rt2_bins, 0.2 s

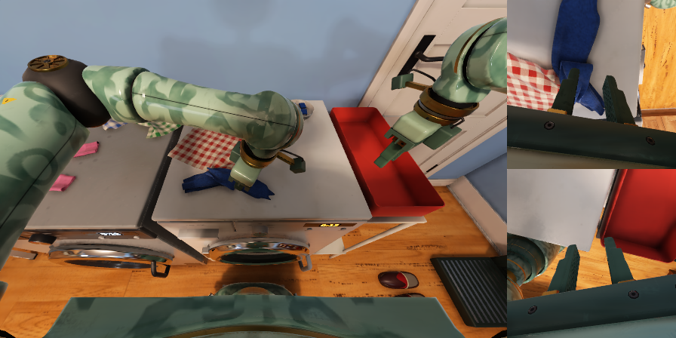R 412 -305 996, 1 1 -100, 48 -88 0, 32. L 395 27 931, 12 27 -96, -91 42 0, 31. Base. Head 0 54. Camera 167 0 1294, 58 0 -81, 0 -100 0

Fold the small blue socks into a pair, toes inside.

0 128 128 128 128 128 128 180 123 108 119 152 117 124 183 128 128 128 128 128
